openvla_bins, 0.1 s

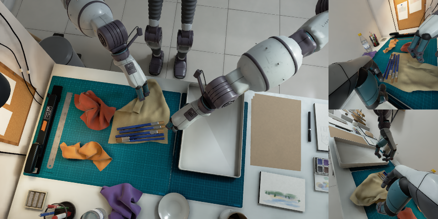R -104 -92 1013, 1 35 94, 46 83 -32, 49, tips 21 23 153, 30 93 155, 6 94 154. L 56 41 970, -12 17 98, 74 -64 20, 1, tips 24 -43 133, 27 -73 136, 9 -55 93. Base. Camera 1038, 1 -29 -96

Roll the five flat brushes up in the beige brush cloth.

125 132 124 128 125 114 106 128 128 128 128 128 128 128 128 128 128 128 128 128 128 128 2 128 128 128 128 128 128 128 128 128 128 128 128
